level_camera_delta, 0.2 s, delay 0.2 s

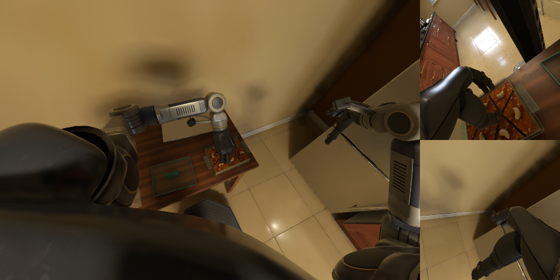R 400 383 274, 3 100 8, 40 -8 91, 96, tips 15 -12 123, 21 106 124, 4 106 125, -13 107 122, -28 104 102. L 44 572 256, 1 100 1, -35 0 94, 44, tips 15 -18 124, 24 -76 126, 6 -78 125, -10 -40 66, -22 -39 59. Base. Head 20 60. Camera 799, 0 87 50, 100 0 0

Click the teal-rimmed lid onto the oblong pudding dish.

R500500500500500500500 L406506472499503501491t500494500i500505499m500506499r500500500l501500499 B500500500 E500500
